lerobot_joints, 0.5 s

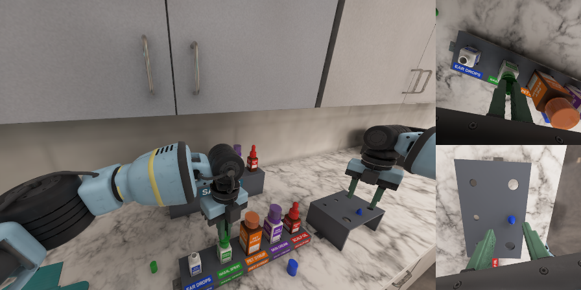R joints 136 51 -110 64 103 -94 64, 579 -466 149, -1 0 -100, -80 -60 1, 44. L joints 120 9 -85 87 -85 96 -71, 484 -17 121, 1 -1 -100, 52 -85 1, 9. Torso joints 424. Base. Camera 196 0 474, 94 0 -34, 0 -100 0
{"right_j1.pos": 136.4, "right_j2.pos": 51.4, "right_j3.pos": -110.3, "right_j4.pos": 64.2, "right_j5.pos": 103.3, "right_j6.pos": -93.5, "right_j7.pos": 63.7, "right_grip.pos": 40, "left_j1.pos": 120.1, "left_j2.pos": 9.3, "left_j3.pos": -84.8, "left_j4.pos": 86.5, "left_j5.pos": -85.4, "left_j6.pos": 95.8, "left_j7.pos": -71.0, "left_grip.pos": 9, "t1.pos": 424.3, "forward.pos": 0.0, "left.pos": 0.0, "turn_left.pos": 0.0}

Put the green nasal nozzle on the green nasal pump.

{"right_j1.pos": 136.5, "right_j2.pos": 51.4, "right_j3.pos": -110.2, "right_j4.pos": 64.2, "right_j5.pos": 103.3, "right_j6.pos": -93.6, "right_j7.pos": 63.7, "right_grip.pos": 40, "left_j1.pos": 120.8, "left_j2.pos": 9.1, "left_j3.pos": -84.3, "left_j4.pos": 86.1, "left_j5.pos": -84.5, "left_j6.pos": 96.7, "left_j7.pos": -71.1, "left_grip.pos": 0, "t1.pos": 424.1, "forward.pos": 0.1, "left.pos": -0.2, "turn_left.pos": 0.0}
